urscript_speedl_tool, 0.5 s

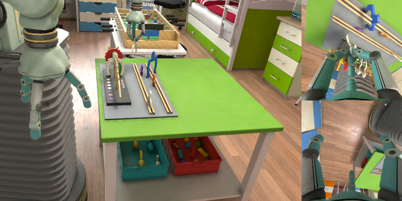R -192 332 493, 0 100 0, 2 0 100, 142, tips 0 -82 147, 71 41 147, -71 41 147. L -47 440 1372, 0 100 0, 95 0 -32, 0, tips 0 11 145, 4 -5 144, -6 -5 144. Base. Camera 650, 4 51 86, 100 -9 0

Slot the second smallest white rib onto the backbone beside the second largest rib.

speedl(in_tool([0.000, -0.001, 0.000, 0.00, 0.00, 0.00]), a=5) # right
rq_move(0) # right
set_thumb([0.000, 0.000, 0.000]) # right
set_index([0.000, 0.000, 0.000]) # right
set_middle([0.000, 0.000, 0.000]) # right
speedl(in_tool([-0.120, -0.002, -0.089, 0.00, 0.00, 0.74]), a=5) # left
rq_move(190) # left
set_thumb([0.000, 0.000, 0.000]) # left
set_index([0.000, 0.000, 0.000]) # left
set_middle([0.000, 0.000, 0.000]) # left
set_base([0.000, 0.000, 0.000])
